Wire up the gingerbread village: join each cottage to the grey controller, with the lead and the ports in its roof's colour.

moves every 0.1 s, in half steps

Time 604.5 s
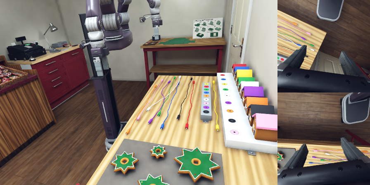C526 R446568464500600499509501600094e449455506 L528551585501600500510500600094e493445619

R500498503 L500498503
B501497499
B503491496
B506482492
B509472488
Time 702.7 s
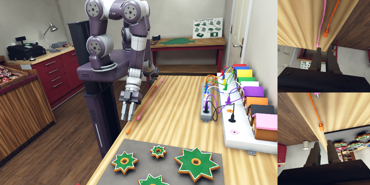C526 R474611412476571433594500466022e494501449 L516611532523570567406499533017e501502496

hold
hold
L502500501
R500498503 L503500503
hold
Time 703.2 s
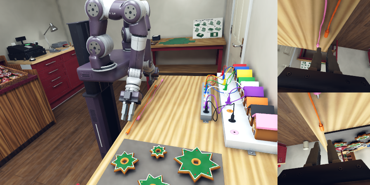C526 R474611412476571433594500466022e494501449 L517611532523571567406500533017e501502496

hold
L499498502
hold
R499518502500498500500 L496516499
R498550499502496501500 L491550492498500499500
R497566497502496501500 L491564492
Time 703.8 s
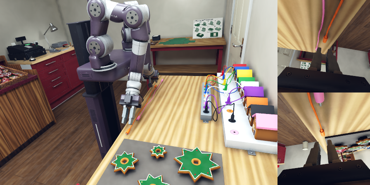C526 R474618412477571433595501468022e496506448 L515617531524571567406500533017e501506494

R500556497500496500500 L495556496
R500536500 L497538500
R499522504 L499524502
R499510504 L499512502
hold
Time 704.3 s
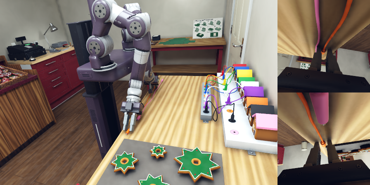C526 R474625411478570432595500469022e498516447 L515625530524571567406500533017e501515491

hold
hold
R497504503503500500478 L499500502500500500483
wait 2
R496504502502500501500
hold
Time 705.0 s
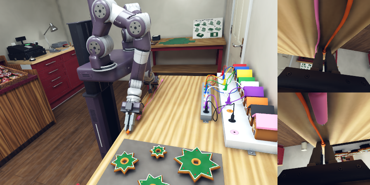C526 R475625411478570432595500469012e498516448 L515625530524571567406500533011e501516491

hold
R512470505507502495500 L511460491494496498500
R527438505512506486500 L523422480485492493500
R540424505515510479500 L533406470479486487500
R542432507518512473500 L540412468475484484500
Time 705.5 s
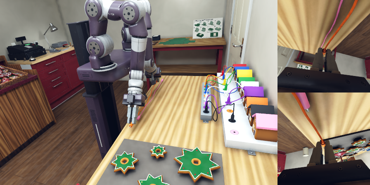C526 R481614412484578440593492465012e493502447 L520610525524577559404509526011e502501497

R550438506520512470500 L548418459472484481500e501412569
R556442506520512470500 L554424452470484482500
R563444506523510470500 L561430447470484482500
R569448506523510470500 L566438444469486484500
R576450507523510470500 L569446438468486486500
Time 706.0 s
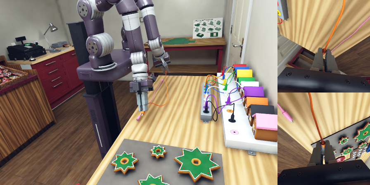C526 R497599413502590457585476452012e481481446 L536592512529587540404528507011e503481513

R582452509523510470500 L570454436466488484500
R587456509525510471500 L572466438466488487500
R593460508525510471500 L571474435465488489500
R602462510525510471500 L571482435464488490500
R606466511526510472500 L569490438464488490500
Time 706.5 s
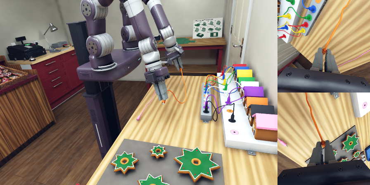C526 R521589415522595477572468439012e481472444 L555584495534593516408536486011e507477519

R610472513526512472500 L568498439464488490500
R614478511526512472500 L563502441462490492500
R616484512525510474500 L560504446461490493500
R617488513526510475500 L554504449461490496500
R619492512526510475500 L549508452461488496500
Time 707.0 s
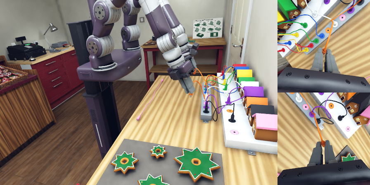C526 R551585418541591495558470425012e493472438 L571585480539592489412533465011e515480518

R617498513527512478500 L545512457461488496500
R617500513527512478500 L541518461462488499500
R616502512528514479500 L534524466462488499500
R613510512530516481500 L527530471463488500500
R605522513531518482500 L521532476463488500500
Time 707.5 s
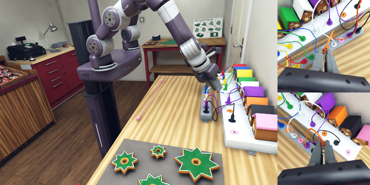C526 R580587421556582511544482412012e506484434 L581591471542584464417519447011e521488519

R589534513530520483500 L513536482462486502500
R570546510529520485500 L508542488462486502500
R542562507526520485500 L501550496467488501500
R519574506523518488500 L496560499473490501500
R505572504514512493500 L494562500483494501500
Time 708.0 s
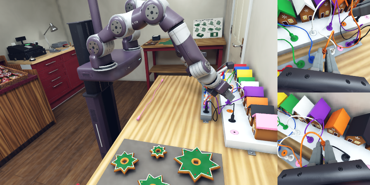C526 R593602423568571519528500404012e516503430 L583603468546571447424501436011e525502520

R499560502 L493556502
R496536502 L495534503
hold
hold
L496498502
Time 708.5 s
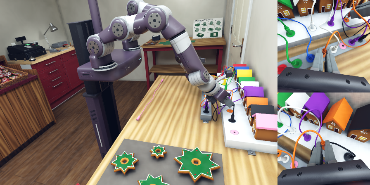C526 R593608423568571519527500404012e517510429 L583609468545571446424500435011e527509520

hold
hold
hold
L497500500
hold
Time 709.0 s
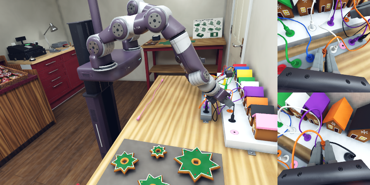C526 R593608423568571519527500404012e517510429 L583610468545571446424500435011e527509519

hold
hold
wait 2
R500508500 L500500500498498499500
R503516497500500497500 L502504501
R503520497 L500510500
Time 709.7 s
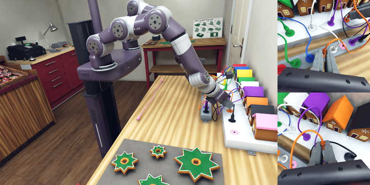C526 R594610423568570519527500404012e518512429 L583610468546571446424500435011e527510519

R500518500 L499514502
R499518502499500502500 L497518503502500501500
R496524502499500504500 L496522505503500503500
R494530500499500507500 L495528506505500504500
R494536500498502509500 L495532506505500507500
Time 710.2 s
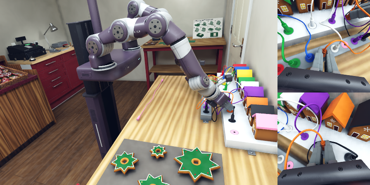C526 R594613422569570519527499404012e519516428 L583614468546570446424500435011e528513519

R494534500 L495526503505500507500
hold
hold
hold
R496512502500500506500 L497512503502500504500
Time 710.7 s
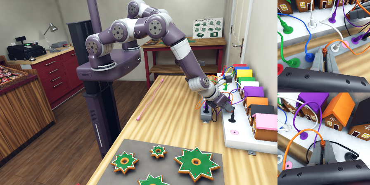C526 R594614422569570518527499404012e519517428 L583614468546570446424500435011e529514518

R499500502502500501510 L499502502499500502511
R499498502 L499500502
hold
R496492505
R492488503 L493490505
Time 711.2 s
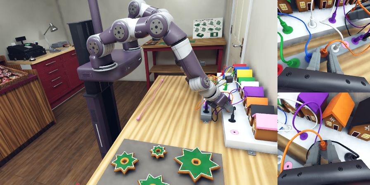C526 R594614422569570519527500404022e519516428 L583614468546570446424499435022e528513519

R483460499496498499500 L487462512504502498500
R471430494491494498500 L482434521508506499500
R467416493482488500500 L482428524518510500500
R467422496473484501500 L485436521527514499500
R467428498468484504500 L486444520533518499500
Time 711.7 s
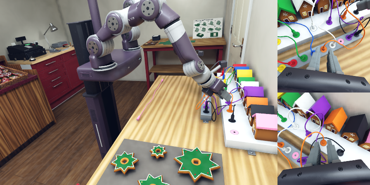C526 R587597421568572514535485407022e513500430 L579599473543577453419509442022e523499522

R465436501466484505500 L489448519534518500500
R455442504467486508500 L488450524536516501500
R442448506466488513500 L484452528536516501500
R430458508466490515500 L481456534534516500500
R420466513466490518500 L476460540536514501500
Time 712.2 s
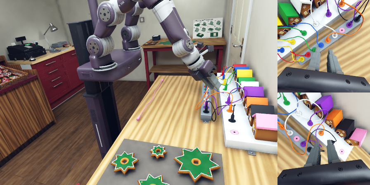C526 R573583421560580498547463420022e503482438 L576587480537589473412524459022e522481520

R409478514469492521500 L471466546536514501500
R402486516471492525500 L467472554534514503500
R395494518472494526500 L462478563536514504500
R391500520474494528500 L457482569537514506500
R388508520474494530500 L454488576535514506500
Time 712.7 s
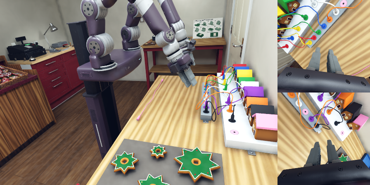C526 R548581425542588479560456434022e485475450 L567581494533594497407532479022e518470521

R385514520476494532500 L451494582535514506500
R387518519476494532500 L447502589536514507500
R388522517478494532500e471496525 L445508592536512507500
R391524517478494532500e492492519 L443514598535512509500
R392528518479494534500e511494518 L443518598535512509500
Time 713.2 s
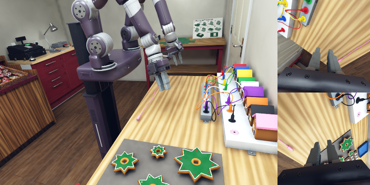C526 R519586430520591463575462446022e474474458 L553583518528593522404529500022e514467524

R398532518479494534500e530500518 L443524598535512509500
R402536516480494533500e547508519 L442530595533512510500
R410538516481492531500e559520524 L444534594532512509500
R416540515481492534500e558534528 L446540591532512509500e531542473
R424542512481492534500 L449548585532512512500
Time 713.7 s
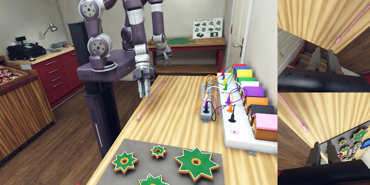C526 R496596434496585447587477457022e485478463 L539592541525586545403519517022e517473521

R434544509483492533500 L451552579532514512500
R447550510483492533500 L459560570532514512500
R459550507484492531500 L466564555532514512500
R475548505487492528500 L477562536529512509500
R486540504491494523500 L486552520523512507500
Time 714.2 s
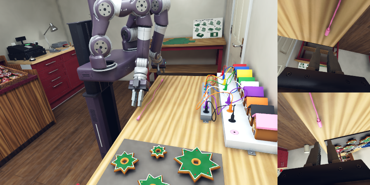C526 R485609436479573435594497466022e501496474 L531609556523573565405503531022e528497508

R493524502495496515500 L494532508513508506500
hold
R497500500500500500500 L497498500500500500500
hold
R499498502
